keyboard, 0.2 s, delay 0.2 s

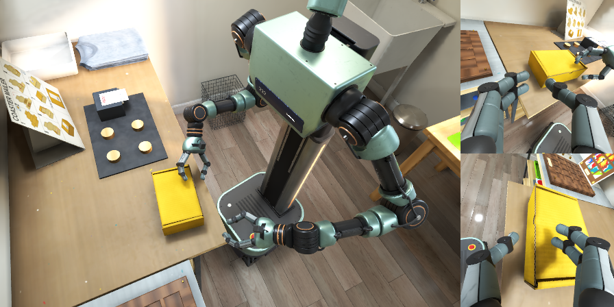R -69 936 549, 1 59 -81, -87 -40 -31, 56, tips 0 -39 146, 12 37 146, -12 30 145. L 63 873 325, -88 41 23, 15 -22 96, 25, tips 0 22 145, 12 -21 146, -12 -21 147. Base. Camera 1028, 6 82 58, 100 -7 0

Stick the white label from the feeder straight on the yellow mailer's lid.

R> a38 r12 w28 i2 e2 j4 x7 thumb 0 1 1 index 0 1 0 middle 0 -3 0 L> d5 r7 s2 k10 e7 l3
